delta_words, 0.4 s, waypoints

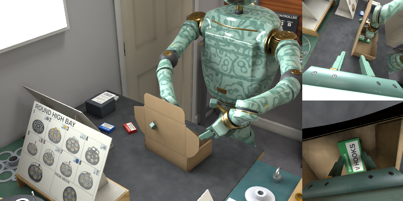R 48 972 1284, 0 100 2, -72 -1 69, 54. L 175 754 1049, -54 72 44, 61 -2 79, 44. Base. Camera 1000, -2 50 87, 100 4 0

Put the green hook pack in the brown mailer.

R left 2 down 8 tipleft 1 open 10 L up 1 tipaway 0 B500500499
